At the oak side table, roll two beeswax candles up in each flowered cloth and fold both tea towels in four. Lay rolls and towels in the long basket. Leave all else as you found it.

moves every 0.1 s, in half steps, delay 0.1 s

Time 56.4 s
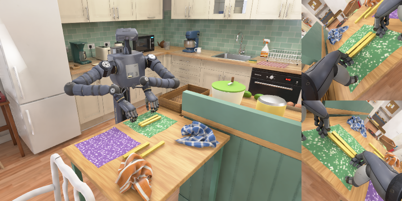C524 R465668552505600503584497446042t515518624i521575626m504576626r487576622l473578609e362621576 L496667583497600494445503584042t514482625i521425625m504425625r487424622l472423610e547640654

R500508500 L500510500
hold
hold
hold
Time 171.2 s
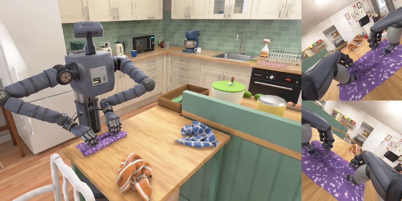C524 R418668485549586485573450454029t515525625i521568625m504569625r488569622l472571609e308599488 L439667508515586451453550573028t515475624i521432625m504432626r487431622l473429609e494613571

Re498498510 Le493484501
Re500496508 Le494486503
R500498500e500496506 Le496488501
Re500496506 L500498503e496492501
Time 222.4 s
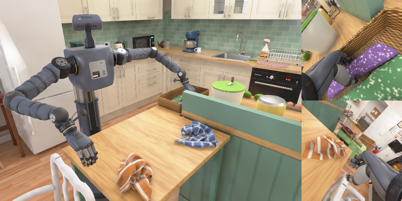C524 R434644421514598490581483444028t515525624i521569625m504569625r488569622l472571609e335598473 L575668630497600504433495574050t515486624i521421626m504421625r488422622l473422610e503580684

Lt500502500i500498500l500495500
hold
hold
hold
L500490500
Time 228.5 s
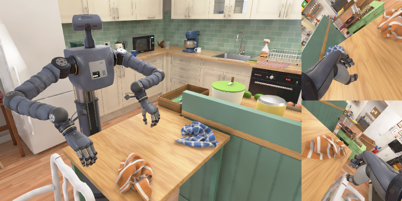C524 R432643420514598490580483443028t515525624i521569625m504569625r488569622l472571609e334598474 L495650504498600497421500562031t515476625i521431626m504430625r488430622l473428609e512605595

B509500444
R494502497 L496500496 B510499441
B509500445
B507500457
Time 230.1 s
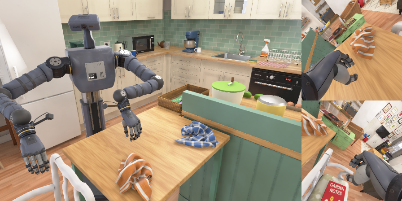C524 R390643411511598487564483425028t515525624i521569625m504569625r488569622l472571609e308598487 L469653473497600497434500575031t515476625i521431626m504430625r488430622l473428609e504607555

L483524464500484500500
L487526466500484500500
L490528466499486501500
L493528466497486500500
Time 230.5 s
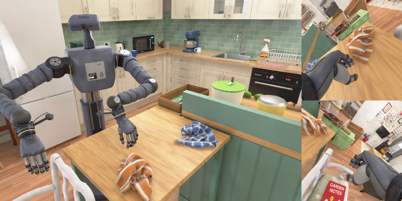C524 R390644410512598487564483425028t515525624i521569625m504569625r488569622l472571609e308598487 L465658465497600497426499567031t515476625i521431626m504430625r488430622l473428609e495609548

L494530464499486499500
L497530465499488499500
L501530466499488499500e462498480
L509526472e472490479
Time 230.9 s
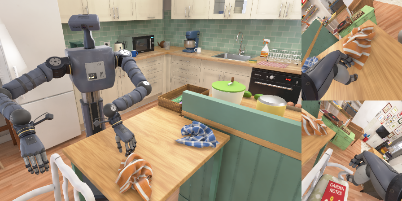C524 R390644410512598487564483425028t515525624i521569625m504569625r488569622l472571609e308598487 L464665457497600496420500559031t515476625i521431626m504430625r488430622l473428609e485610543

L516520476499496499500e484482483
L519512482
L514506489
L507504496
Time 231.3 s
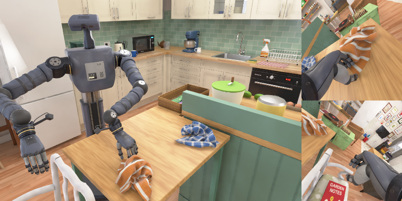C524 R390644410512598487564483425028t515525624i521569625m504569625r488569622l472571609e308598487 L467669452498600496418501557031t515476625i521431626m504430625r488430622l473428609e482608541

hold
L500500500
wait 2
L500502500
L503506500
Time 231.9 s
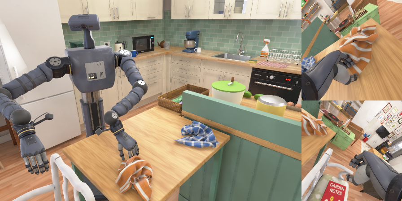C524 R390644410512598487564483425028t515525624i521569625m504569625r488569622l472571609e308598487 L468670451498600495418501557031t515476625i521431626m504430625r488430622l473428609e482608541

L503508500
L504508502
hold
hold
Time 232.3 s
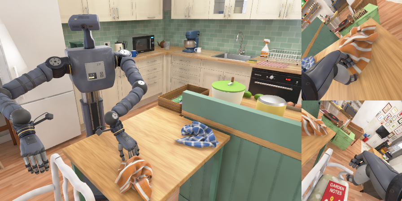C524 R390643411512598487564482425028t515525624i521569625m504569625r488569622l472571609e308598487 L468670451498600495418501557031t515477625i521431626m504431625r488430622l473428609e482609541

Lt500499500
hold
Lt500498499
hold
Lm499500501
L503508500
hold
Lm500498501
Lt500497501i500505500m500503501r500505500l500504500
L504508502i500506500m500504501l500505500
Lt500496500i500506499m500505500r500506500l500505500
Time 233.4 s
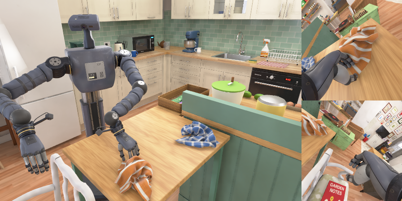C524 R390643411512598487564482425028t515525624i521569625m504569625r488569622l472571609e308598487 L468670451498600495418502557028t515475624i521432626m504432625r488431622l473429610e482609541

L506508500t500494500i500506500m500506500r500506500l500505500
Lt500494500i500505500m500505500r500506500l500505500
L504508499t500495500i500505500m500505500r500506500l500506500
L506508500t500494500i500506500m500505500r500506500l500506500
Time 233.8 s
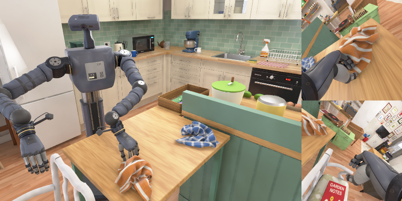C524 R390643411512598487564482425028t515525624i521569625m504569625r488569622l472571609e308598487 L469670451498600495418501557016t515470625i521440626m504439625r488439622l473436610e482608541

L507508499t500494500i500506500m500505500r500506500l500506500
Lt500494500i500506500m500505500r500506500l500506500
L504508499t500493499i500506499m500505500r500506499l500506500
L506508497t500493499i500506499m500505500r500506499l500506500
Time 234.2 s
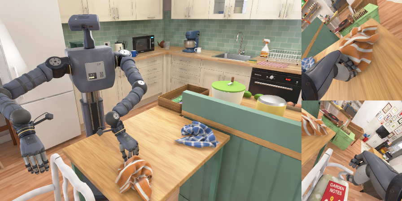C524 R390643411512598487564482425028t515525624i521569625m504569625r488569622l472571609e308598487 L469670450498600495418501557003t515465625i521447626m504446625r488448622l472444610e482608540

Lt500492499i500505499m500505500l500506499
L506508500t500497499m500506500
Lt501489497i500505499m501503499
L503510500t502477492i499511496m501505497
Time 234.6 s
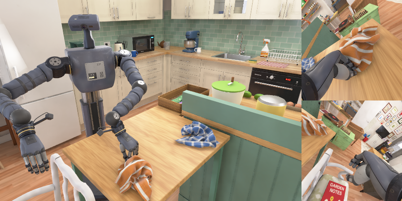C524 R390643411512598487564482425028t515525624i521569625m504569625r488569622l472571609e308598487 L470670450498600495418501557000t515465626i521450626m503450626r488453621l472451609e481608540

L501510501t503467486i498516493m501507495
Lt504465485i497516493
Lm501508496
hold
Li496517492m501509496
hold
L501508501
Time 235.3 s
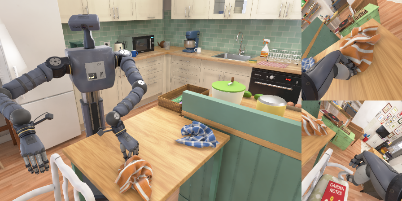C524 R390643411512598487564482425028t515525624i521569625m504569625r488569622l472571609e308598487 L470670450498600495418501557000t515463625i522450626m505450626r488453621l472451609e481608540

L501502504500500500500
L501492507499502499500
L498482513497504497500
L498472518496504496500
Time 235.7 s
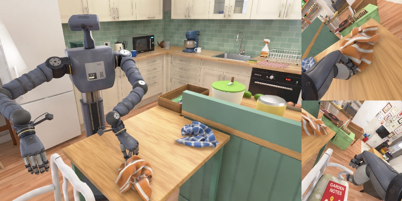C524 R390644410512598487564483425028t515525624i521569625m504569625r488569622l472571609e308598487 L470670451499600495418502558000t515462625i521449626m505450626r488453621l472451609e483608541

L496474525496506496500
L496478531497506494500
L498484532497506494500
L499490534497506497500
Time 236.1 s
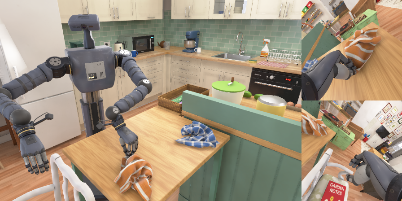C524 R390643410512598487564482425028t515525624i521569625m504569625r488569622l472571609e308598487 L469664456502600492421507561000t515462625i521449626m505450626r488453621l472451609e490608545

L499494534499506499500
L501496530499504499500
L501498524e517494509
L499500517500502500500e513494507
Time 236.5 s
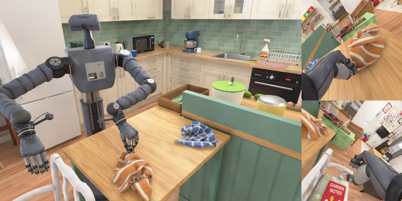C524 R390643410512598487564483425028t515525624i521569625m504569625r488569622l472571609e308598487 L470662463504599489424510564000t515462625i521449626m505450626r488453621l472451609e497608550

hold
hold
hold
hold
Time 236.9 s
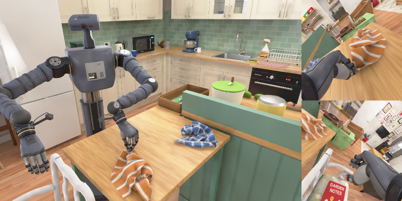C524 R390644410512598487564483425028t515525624i521569625m504569625r488569622l472571609e308598487 L470662465504599489424510565000t515462625i521449626m505450626r488453621l472451609e498608550

hold
L498498513
L494498528499502499500
L492500544497506497500
L491502552499508496500
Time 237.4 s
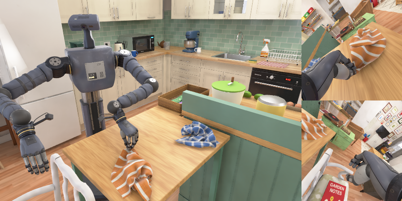C524 R390644410512598487564483425028t515525624i521569625m504569625r488569622l472571609e308598487 L469662468504599489425510565000t515462625i521449626m505450626r488453621l472451609e500608552

L493502556499506496500
L495500556497506497500e529502531
L500500558499506499500e530498532
L503500558497506497500
